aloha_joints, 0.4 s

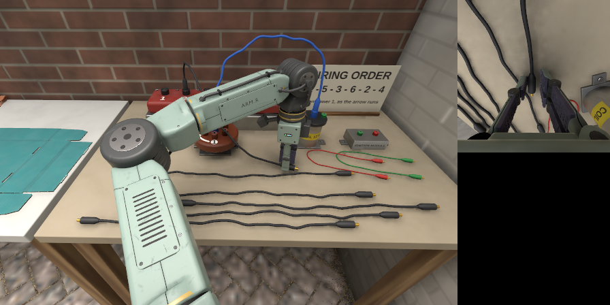R joints -36 99 79 96 -104 -96 44, 724 -134 873, -2 -8 -100, 96 -28 0, 24. Torso joints 569. Base. Camera 241 5 1308, 76 4 -64, 6 -100 0
[-0.633, 1.736, 1.384, 1.683, -1.812, -1.675, 0.762, 0.20, 0.569, 0.000, 0.000, 0.000]

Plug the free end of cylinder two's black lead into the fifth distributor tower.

[-0.636, 1.729, 1.389, 1.692, -1.805, -1.669, 0.759, 0.20, 0.569, 0.000, 0.000, 0.000]
